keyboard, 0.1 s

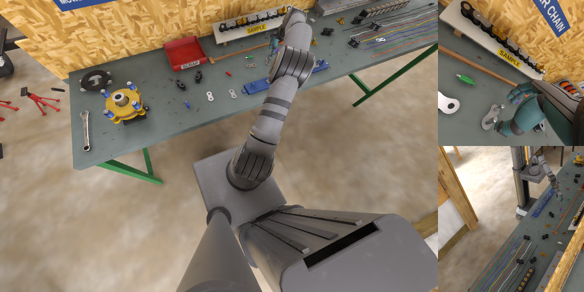R 269 513 717, 0 100 0, 12 0 99, 47, tips 13 10 104, 20 69 106, 6 69 105. Base. Camera 579, 0 93 36, 100 0 0

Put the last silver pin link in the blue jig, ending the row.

-
